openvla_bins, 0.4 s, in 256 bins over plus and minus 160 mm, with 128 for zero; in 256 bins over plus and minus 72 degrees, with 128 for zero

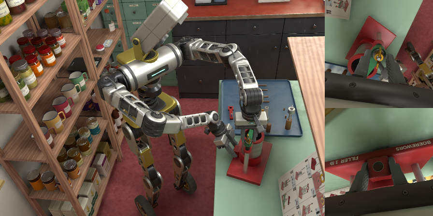R 334 197 1419, 60 74 31, 44 -63 64, 39. L 334 118 1209, 11 75 65, -99 3 14, 31. Base. Camera 2031, -11 -75 -65

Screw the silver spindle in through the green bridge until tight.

128 128 128 128 128 128 63 138 92 127 131 146 136 80 128 128 128
